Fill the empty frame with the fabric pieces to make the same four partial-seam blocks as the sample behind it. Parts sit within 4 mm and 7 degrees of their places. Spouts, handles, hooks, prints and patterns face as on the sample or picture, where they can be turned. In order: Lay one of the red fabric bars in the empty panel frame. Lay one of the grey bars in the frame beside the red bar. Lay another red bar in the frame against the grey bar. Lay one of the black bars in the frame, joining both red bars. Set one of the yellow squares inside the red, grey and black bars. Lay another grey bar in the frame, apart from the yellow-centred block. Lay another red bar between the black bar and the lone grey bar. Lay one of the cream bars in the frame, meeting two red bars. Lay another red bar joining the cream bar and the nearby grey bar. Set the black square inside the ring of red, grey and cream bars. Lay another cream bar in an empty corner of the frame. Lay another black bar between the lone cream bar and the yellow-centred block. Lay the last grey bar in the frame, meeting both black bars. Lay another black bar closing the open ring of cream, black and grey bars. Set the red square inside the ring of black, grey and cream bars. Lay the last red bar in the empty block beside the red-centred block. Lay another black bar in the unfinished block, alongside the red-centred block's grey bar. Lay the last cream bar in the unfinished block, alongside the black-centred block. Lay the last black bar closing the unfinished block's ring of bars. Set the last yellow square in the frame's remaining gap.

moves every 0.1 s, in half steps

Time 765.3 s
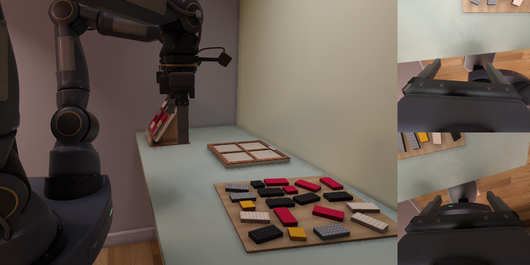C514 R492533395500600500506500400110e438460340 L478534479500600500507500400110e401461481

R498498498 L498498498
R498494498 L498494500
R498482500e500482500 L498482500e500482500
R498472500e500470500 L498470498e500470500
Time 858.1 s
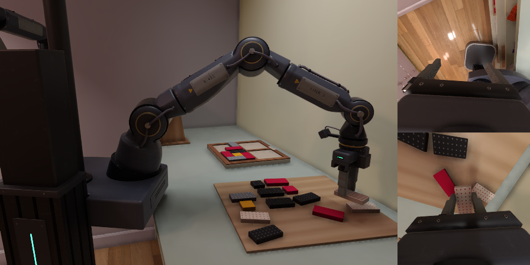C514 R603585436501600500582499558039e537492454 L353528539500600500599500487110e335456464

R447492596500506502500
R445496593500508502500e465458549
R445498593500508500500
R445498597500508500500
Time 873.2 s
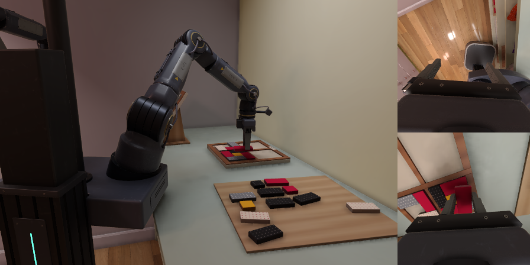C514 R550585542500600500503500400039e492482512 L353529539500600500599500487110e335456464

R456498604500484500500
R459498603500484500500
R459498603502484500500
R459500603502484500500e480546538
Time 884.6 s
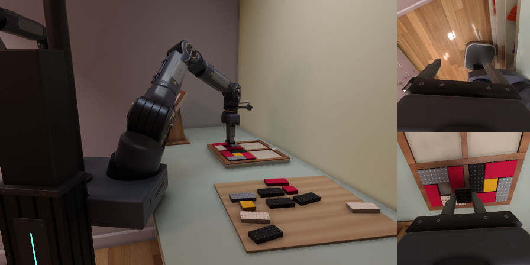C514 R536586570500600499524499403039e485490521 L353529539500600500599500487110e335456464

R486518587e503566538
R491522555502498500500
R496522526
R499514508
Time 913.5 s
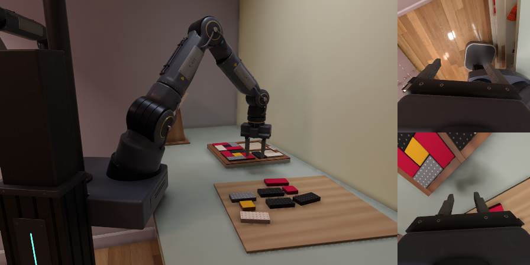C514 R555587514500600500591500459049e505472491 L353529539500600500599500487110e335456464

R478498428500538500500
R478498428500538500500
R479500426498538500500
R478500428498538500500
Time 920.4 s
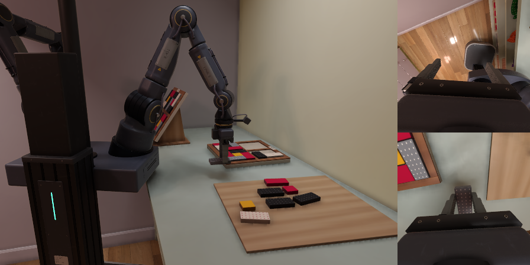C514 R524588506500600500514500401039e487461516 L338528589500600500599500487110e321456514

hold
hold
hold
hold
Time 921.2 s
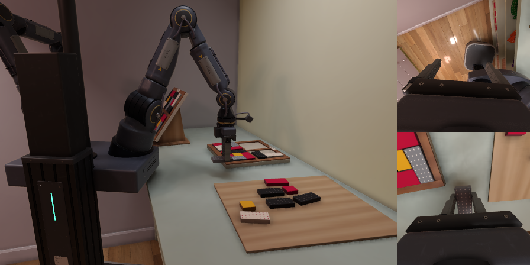C514 R527586510500600500515500401039e487461518 L338528589500600500599500487110e321456514

R558492572500496500500
R565496580500496500500
R568498587502496500500
R570498587502496500500
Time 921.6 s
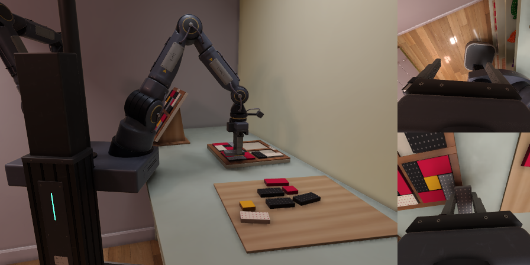C514 R541586528499600500518500402039e490466530 L338529589500600500599500487110e321456514

R571498585500496498500
R569498583500494498500
R570498587
R570500587502496500500
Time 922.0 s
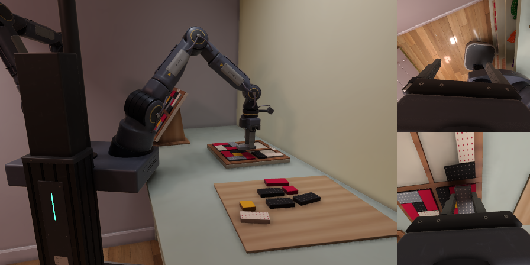C514 R557585547500600499521499402039e496476542 L338529589500600500599500487110e321456514

R569504583502496500500e530560549
R563510578502496498500
R558518572500496498500
R540522548
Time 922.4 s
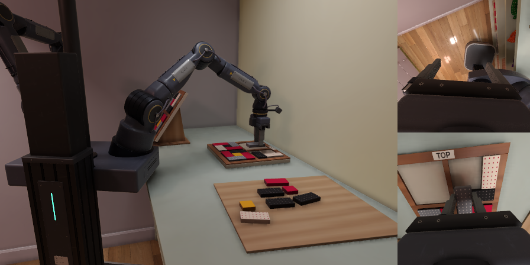C514 R570589563500600499524499403039e503489551 L339529589500600500599500487110e321456514

R520522522
R507512507
R502504502
hold
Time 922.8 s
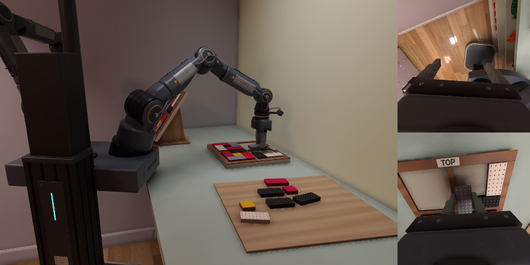C514 R572592565500600500524500403039e505494553 L339528589500600500599500487110e321456514

R498498498
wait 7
R498500498
R498504498
R498508500500498500500
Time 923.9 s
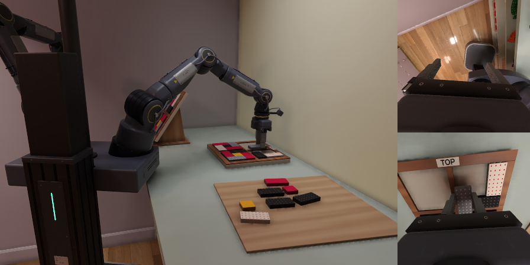C514 R572592565500600500524500403039e505494553 L339528589500600500599500487110e321456514

R498508500
R498508498
R498508498
R498508498
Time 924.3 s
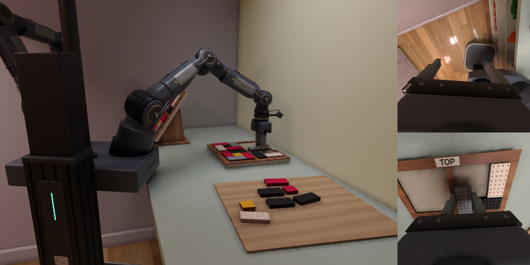C514 R572594565500600500525500403039e506495553 L339528589500600500599500487110e321456514

R500506498
R500508498
R498508500
R498506500
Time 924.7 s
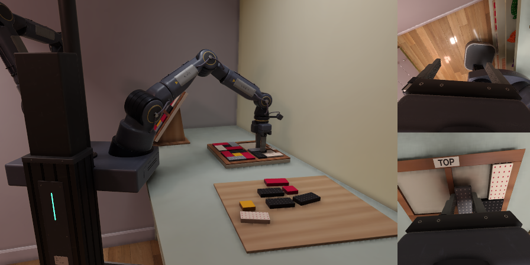C514 R572596565500600500525500403039e506497553 L339528589500600500599500487110e321456514

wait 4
R498500498500500500510
R498500498500500500505
hold
hold
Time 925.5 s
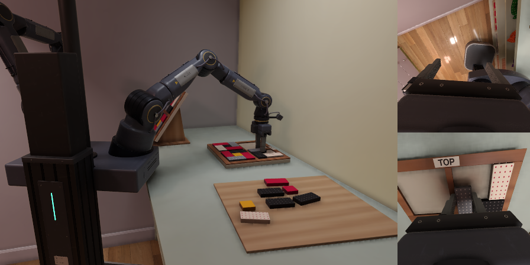C514 R572597565500600500525500403043e506497553 L339529589500600500599500487110e321456514

hold
hold
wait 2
R498482496
R499466490502500500505
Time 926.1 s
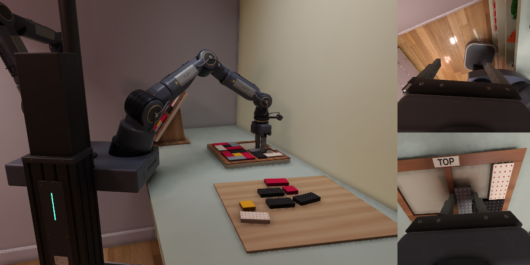C514 R572596565500600500525500403044e506496553 L339528589500600500599500487110e321456514

R495456461502502500500
R492456429500502500500
R491468403500502500500
R489484397500504500500e499466462
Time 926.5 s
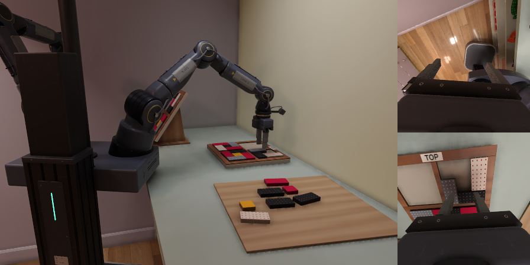C514 R571588555500600500524500403049e505487546 L339528589500600500599500487110e321456514

R488494390e501474462
R488498390500504500500
R488498390500506500500
R490498391
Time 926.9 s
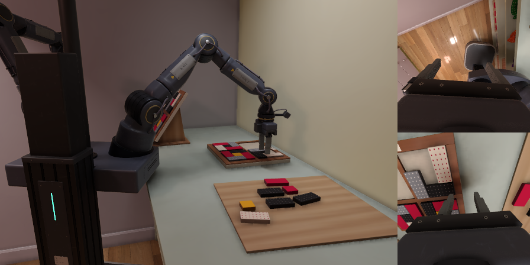C514 R569587532500600501520501402049e506482537 L339528589500600500599500487110e321457514

R488498390498504500500
R488498388498504500500
R488498388500504500500
R490498389500504500500
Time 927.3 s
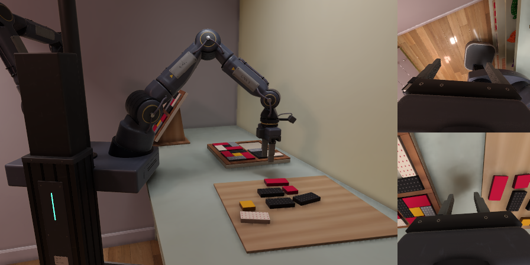C514 R566587506500600500517500401049e509480527 L339528589500600500599500487110e321457514

R488498388500504500500
R488500390500504500500e520508462
R490502393500504500500
R489504395498504500500
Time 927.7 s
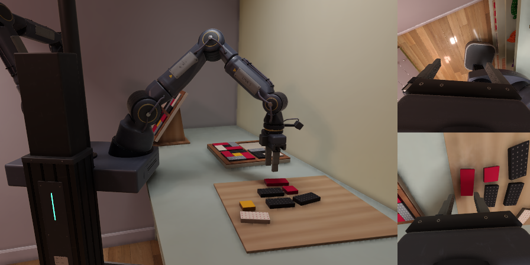C514 R564588482500600501514501401049e513481517 L339528589500600500599500487110e321456514

R489510401498504500500
R490518415
R493522443500502500500
R497522472
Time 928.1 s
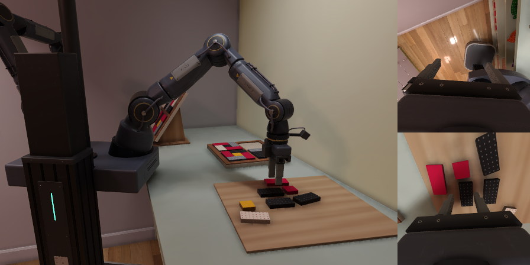C514 R562591465500600500512500401049e518486509 L339528589500600500599500487110e321456514

R499514490
hold
hold
hold
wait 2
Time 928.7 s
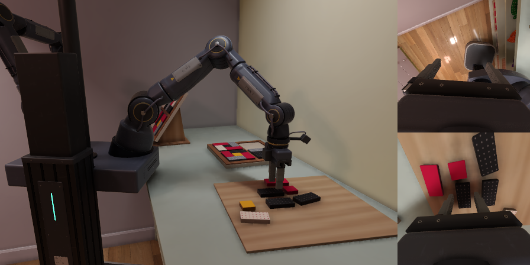C514 R562593463500600500512500401049e519487508 L339528589500600500599500487110e321456514

R498498502
hold
hold
hold
R500510500
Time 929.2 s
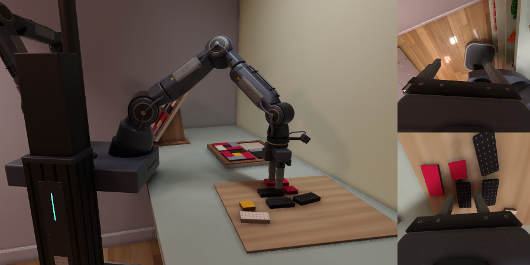C514 R562593463500600500512500401049e519487508 L339528589500600500599500487110e321456514

R500522500
R498524500
R498520500
R498514500
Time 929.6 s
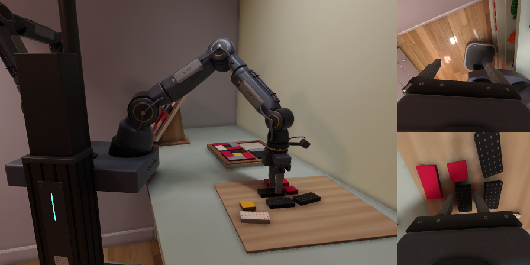C514 R562598464500600500512500401049e521490508 L339528589500600500599500487110e321456514

R498506498500500500485
R498502498
R498502500
hold
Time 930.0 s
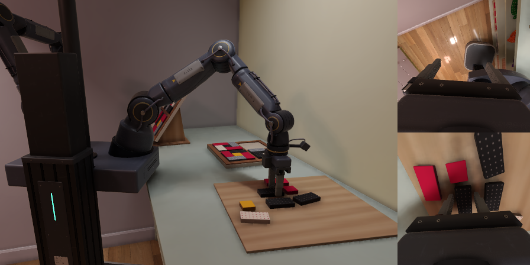C514 R562599463500600500512500401045e522491508 L339528589500600500599500487110e321456514

hold
hold
hold
R498498500500500498493
hold
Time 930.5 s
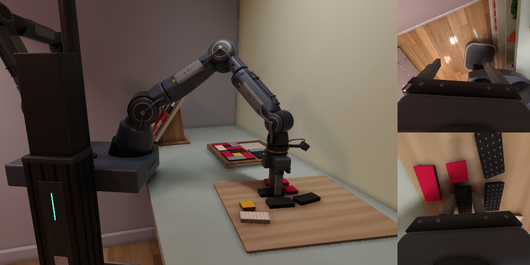C514 R562599463500600500512500401039e521491508 L339528589500600500599500487110e321456514

R498500500500500500504
hold
R500490500
R500474500
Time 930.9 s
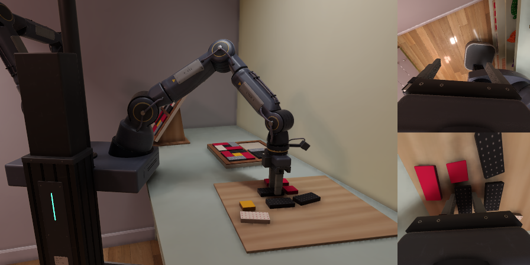C514 R562598464500600500512500401039e521491508 L339528589500600500599500487110e321456514

R501454512500504500500
R507438535500512500500
R511442557500522500500e472470542
R516460572500532500500e478480548
